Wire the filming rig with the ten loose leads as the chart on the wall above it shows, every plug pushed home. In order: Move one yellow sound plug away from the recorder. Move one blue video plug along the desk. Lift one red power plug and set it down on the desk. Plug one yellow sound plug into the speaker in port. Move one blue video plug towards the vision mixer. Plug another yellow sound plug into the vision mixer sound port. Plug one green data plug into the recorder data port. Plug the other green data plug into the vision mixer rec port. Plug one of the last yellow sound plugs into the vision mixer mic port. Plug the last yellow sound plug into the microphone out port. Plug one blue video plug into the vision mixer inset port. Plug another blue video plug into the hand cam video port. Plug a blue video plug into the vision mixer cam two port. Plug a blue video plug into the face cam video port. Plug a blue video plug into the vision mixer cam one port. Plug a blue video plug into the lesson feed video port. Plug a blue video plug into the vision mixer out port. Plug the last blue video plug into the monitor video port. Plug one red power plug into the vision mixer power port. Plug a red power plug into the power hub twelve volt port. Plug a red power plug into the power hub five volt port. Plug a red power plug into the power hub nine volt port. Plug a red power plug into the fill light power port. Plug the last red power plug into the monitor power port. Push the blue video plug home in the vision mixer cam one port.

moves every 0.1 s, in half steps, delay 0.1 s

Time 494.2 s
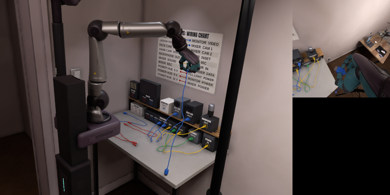C520 R553573547494596527596513477006t521532607i518562608m506545563r490542556l479539554e442529549

R478442560484498515500
R471440569482498516500
R464450576482498516500
R455464578482500514500
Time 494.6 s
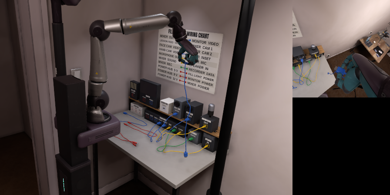C520 R550565555486597520596518477006t521532607i518562608m506545563r490542556l479539554e444529550

R449482576485500513500
R444494573487500511500
R445502569489500510500
R443506567491500510500
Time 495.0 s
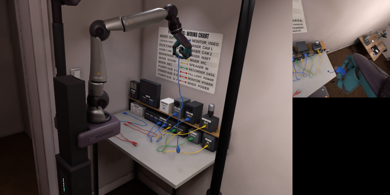C520 R543561567479597511594523475006t521532607i518562608m506545563r490542556l479539554e443529551

R443508567492500508500
R443510569492500508500
R443514569490500508500
R443518569489500510500
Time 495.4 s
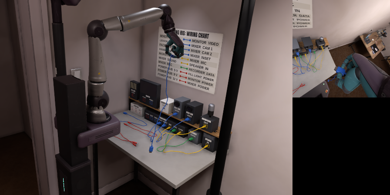C520 R534562578475597506593526474006t521532607i518562608m506545563r490542556l479539554e441528549

R446528563491500510500
R449536558492500508500
R458544550494500507500
R464548541495500505500
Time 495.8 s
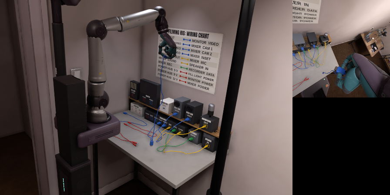C520 R526566588470595501592529472006t521532607i518562608m506545563r490542556l479539554e440528549

R472550530495500505500
R478554526497500503500
R482562525500504500500
R480576532506508493500
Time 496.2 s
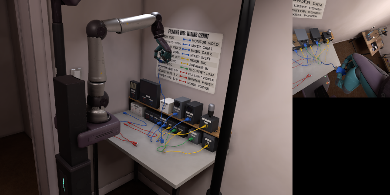C520 R521573594468595499591531471006t521532607i518562608m506545563r490542556l479539554e440528549

R471598553511518486500
R462622575517526479500
R453642596521532472500
R446656608522538466500
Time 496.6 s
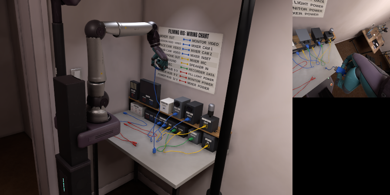C520 R517587601473596505590527466006t521532607i518562608m506545563r490542556l479539554e438529547

R440662615521542464500
R437664619521544462500
R437666621519544461500
R438666623517544461500e561526650
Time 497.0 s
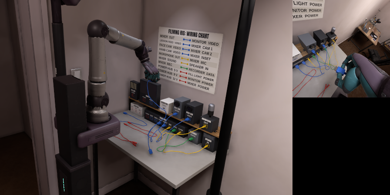C520 R510612619494598518585515449006t521532607i518562608m506545563r490542556l479539554e442529552

R443670620515542462500
R450674616514538466500
R465682605512530474500
R478688593510520484500
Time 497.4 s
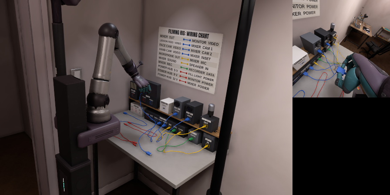C520 R502638639518595524573503432006t521532607i518562608m506545563r490542556l479539554e452534577

R492692585510512492500
R500696578e497632662
R513694577509502498500e479646649
R525690578e470658637
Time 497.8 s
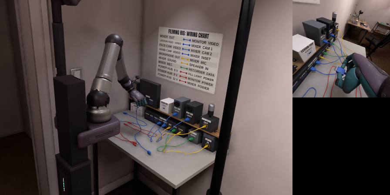C520 R500668654527593526567502426006t521532607i518562608m506545563r490542556l479539554e454551606

R547676581e470668620
R567660583e472672600
R576632579504498501500e490660576
R575602573
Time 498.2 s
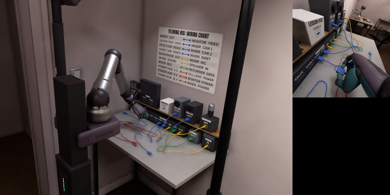C520 R505697667527592528567503425006t521532607i518562608m506545563r490542556l479539554e450577626

R561564555
R545536535
R526516519
hold
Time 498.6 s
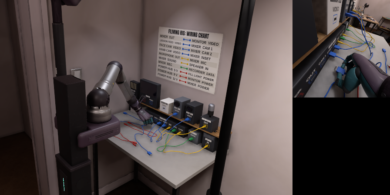C520 R515710677527592529567503426006t521532607i518562608m506545563r490542556l479539554e452594633

hold
hold
hold
hold
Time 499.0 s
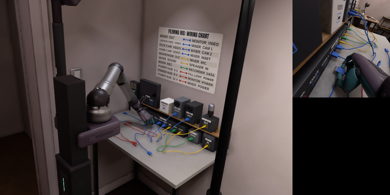C520 R517711678527592529567504426006t521532607i518562608m506545563r490542556l479539554e453596633

hold
hold
R501494496
hold
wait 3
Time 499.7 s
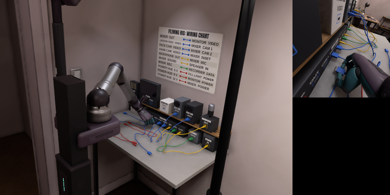C520 R517711678527592529567504426006t521532607i518562608m506545563r490542556l479539554e453596633

R504498501
R511500507499500498500
R521500517497500497500
R529502523495500497500
R531500526
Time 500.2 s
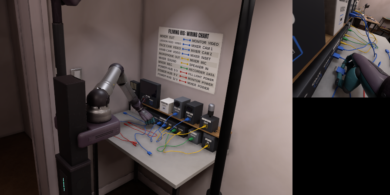C520 R519711679528592528567502426006t521532607i518562608m506545563r490542556l479539554e454597633

R528500523497500497500
R523498518501502496500
R515496514
R510496509503502497500
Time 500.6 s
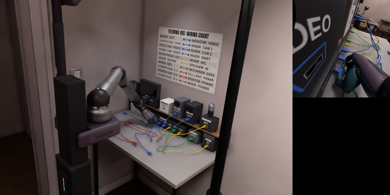C520 R523711683529592527567500426006t521532607i518562608m506545563r490542556l479539554e457602633

R509494506503502497500
hold
hold
R505496503502500499500
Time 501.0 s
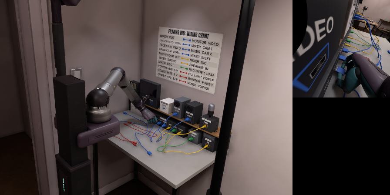C520 R523711684531591527566500425006t520532607i518562608m506545563r490542556l479539554e457603634

hold
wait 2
R502498499500498502500
R497498493497494503500
R497494493497490503500
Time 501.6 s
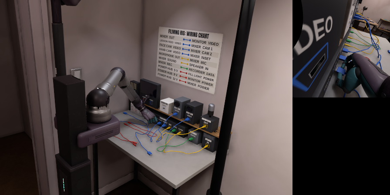C520 R523711683531591527566500425006t520532607i518562608m506545563r490542556l479539554e457604634

R497492493497488503500
R499492494500490502500
R503492497
R504496499
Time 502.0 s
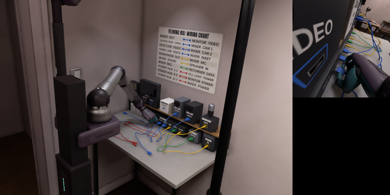C520 R523710683528592527570500429006t521532607i518562608m506545563r490542556l479539554e457601633

R505496503
R507498506502502499500
R505498505505504497500
hold
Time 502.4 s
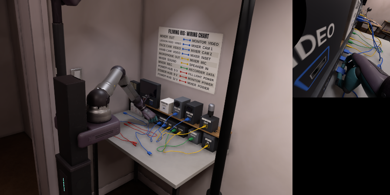C520 R524710684528592528570500429006t521532607i518562608m506545563r490542556l479539554e457601633

R503496503503502497500
hold
hold
hold
